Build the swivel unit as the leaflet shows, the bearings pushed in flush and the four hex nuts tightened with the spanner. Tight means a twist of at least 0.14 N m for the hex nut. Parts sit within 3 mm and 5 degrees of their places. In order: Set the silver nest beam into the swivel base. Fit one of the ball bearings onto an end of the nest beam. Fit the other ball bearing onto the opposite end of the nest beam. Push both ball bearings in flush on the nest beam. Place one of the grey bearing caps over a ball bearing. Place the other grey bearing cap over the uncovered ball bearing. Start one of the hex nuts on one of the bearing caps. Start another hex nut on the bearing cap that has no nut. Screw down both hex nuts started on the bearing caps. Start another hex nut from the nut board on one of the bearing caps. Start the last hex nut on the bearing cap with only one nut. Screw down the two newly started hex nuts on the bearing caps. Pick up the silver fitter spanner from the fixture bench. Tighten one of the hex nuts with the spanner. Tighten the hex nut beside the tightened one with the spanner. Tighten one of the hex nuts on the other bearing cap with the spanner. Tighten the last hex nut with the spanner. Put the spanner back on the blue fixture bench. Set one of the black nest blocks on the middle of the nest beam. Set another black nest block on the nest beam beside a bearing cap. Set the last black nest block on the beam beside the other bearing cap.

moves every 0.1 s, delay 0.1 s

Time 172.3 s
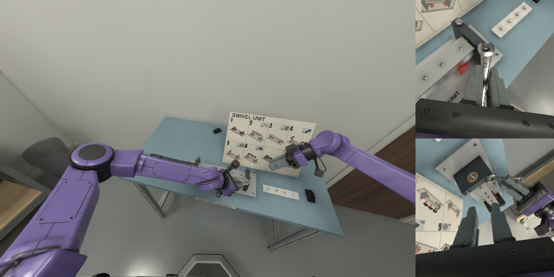C545 R563626333429570505458465416024e629575251 L532648322564573523534499406013e418580304

L497499511501522501500
L498499512501521501500
L499499513501522500500
L499499512501521499500
L500499510501515498500
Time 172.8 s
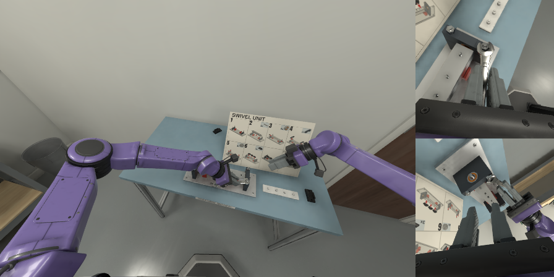C545 R563626333429570506458465416024e629575252 L531648326567574501502499400013e419575304

L501499506501508499500
L501500504
hold
hold
hold
L501500501501494500500
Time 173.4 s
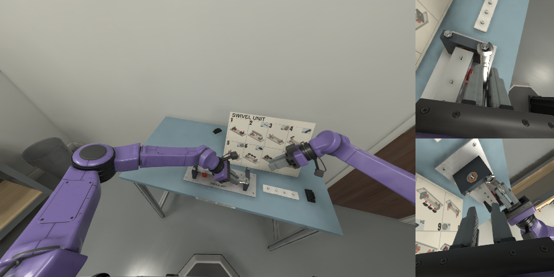C545 R564626333429570506458465416024e629575252 L531648328568573494492499400013e419581304

L500500498501490500500
L496499496501488500500
L491497494501491500500
L489496494505494500500
L490495494510496499500
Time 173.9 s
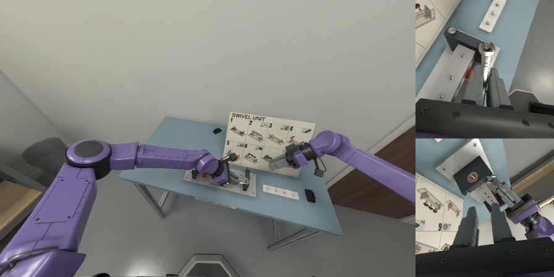C545 R563626333429570505458464416024e629575252 L530648326568573503503501400013e417576304

L494495495513496499500
L499494496514495500500
L504492498514491502500
L508489501514485504500
L511485505512476507500
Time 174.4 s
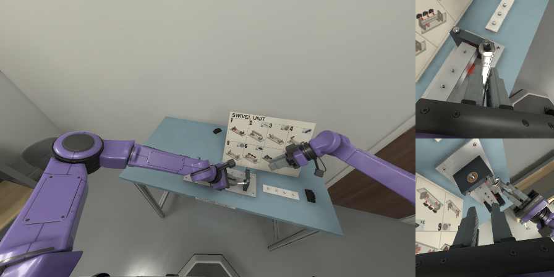C545 R563626333429570505458465416024e629575252 L528646325567572519510517402013e416569303

L515483509507466509500
L518487511500458511500
L520494513495455511500
L519504512494464509500
L517510512495476506500
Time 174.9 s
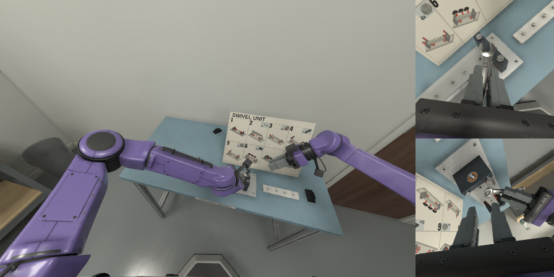C545 R563626333429570505458465416024e629575252 L533641328540577550549528417013e433569306

L510510508498488503500
L504506504499495501500
hold
hold
hold
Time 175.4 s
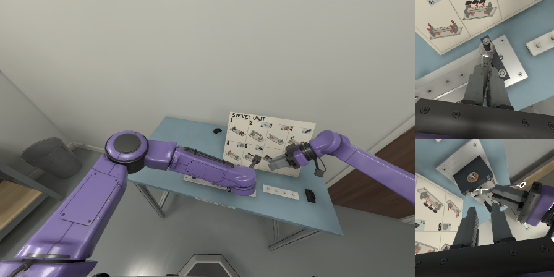C545 R564626333429570505458465416024e629575251 L538644331525581554565527429013e446570305

hold
L503501504500499500500
L506502507
L507504508501498499500
L506505506
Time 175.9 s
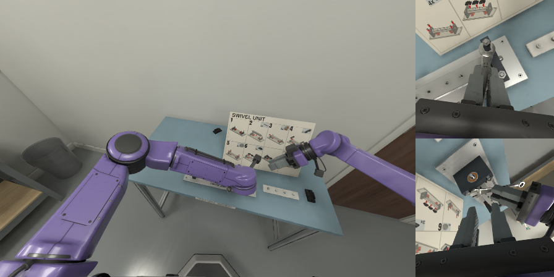C545 R563626333429570505458465416024e629575252 L539644332524581554565527429013e447570305

L503506503
L500504502
L498503501499500499500
L497501502498500497500
L497501501496500493500
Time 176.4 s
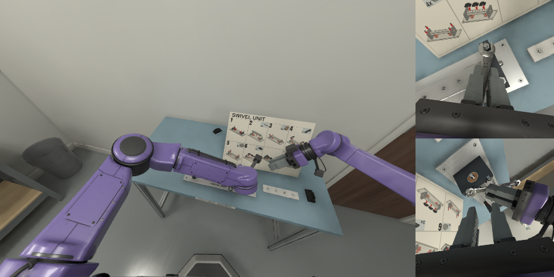C545 R563626333429570505458465416024e629575252 L540646334525580555566527430013e448572305

L498502501494500490500
L497502501493500488500
L497502501492500488500
L498502501492500487500
L498502501493500488500
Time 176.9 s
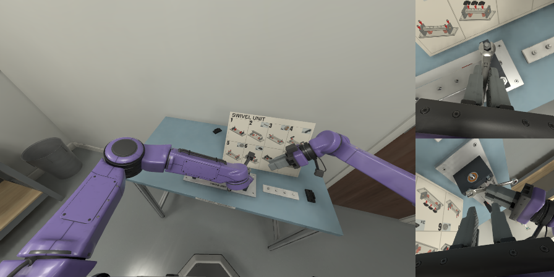C545 R563626333429570505458465416024e629575252 L539647335536580548569512428013e440577306

L498502502495502491500
L498502502497506495500
L497502504498512499500
L496501506499517500500
L495500508500521500500
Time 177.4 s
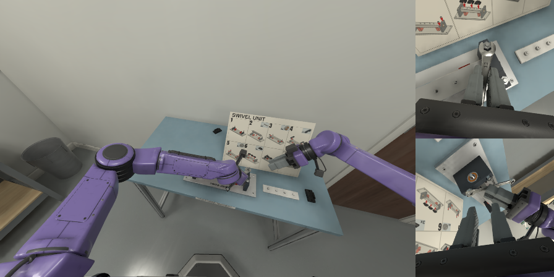C545 R563626333429570505458465416024e629575252 L538648335548579539565499424013e432582306

L494499509501522500500
L494499509501522500500
L495499510501522500500
L496500510500522500500
L497500510501522500500
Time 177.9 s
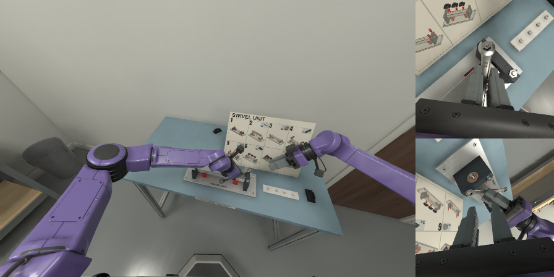C545 R563626333429570505458465416024e629575251 L536648339557579522538499407013e427581305

L497500511501522500500
L498500511501521500500
L499500512501522500500
L500500511501521500500
L500499509501515499500
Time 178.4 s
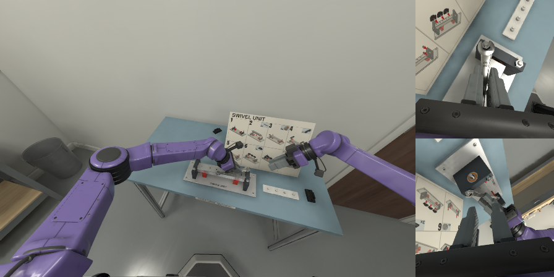C545 R563626333429570506458465416024e629575252 L535648343561579503506498400013e428585305

hold
hold
L501500503
hold
hold
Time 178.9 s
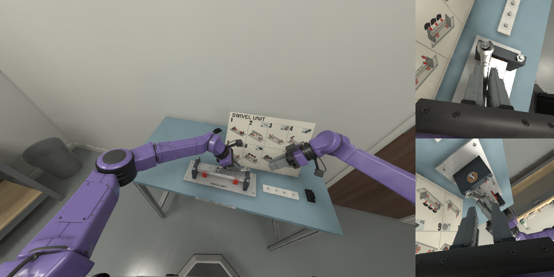C545 R564626333429570506458465416024e629575252 L535648344562579494493498400013e431587305

L501500501501495500500
L501500498501490500500
L497499496501489500500
L493498494500490500500
L486493493500495499500
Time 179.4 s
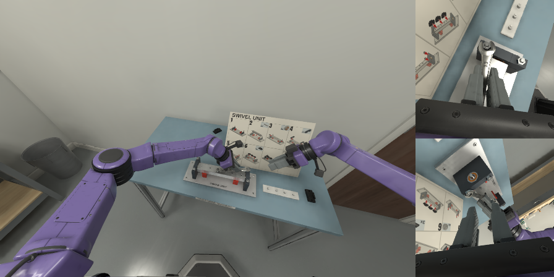C545 R563626333429570505458465416024e629575251 L534648343562579501502500400013e429586305

L481487493500497498500
L479476493501498494500
L480466494502498491500
L485463495503498490500
L489468496503499491500
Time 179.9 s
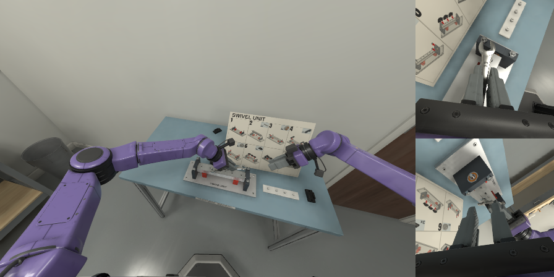C545 R563626333429570505458464416024e629575251 L527640341567574506507501400012e417583303

L494480497
hold
hold
hold
hold
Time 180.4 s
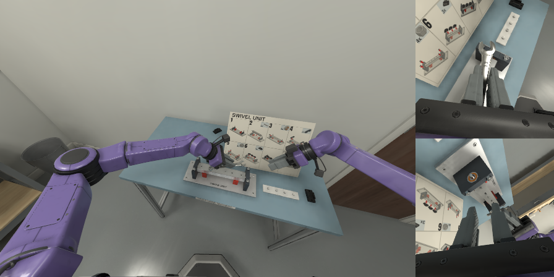C545 R563626333429570505458465416024e629575251 L525633340572569507508503400012e410582301

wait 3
B502500495
B506500485
B511500473
R502501501 B516499462
R502501501 L502501501 B521499452
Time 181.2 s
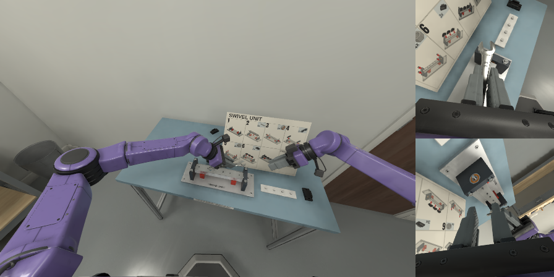C545 R564626333429570506458465416024e630575251 L525633340572569508508503400012e412582303

R502501500 B525499443
L502500500 B528498436
R501500500 B530498427
B533498422
B535497418
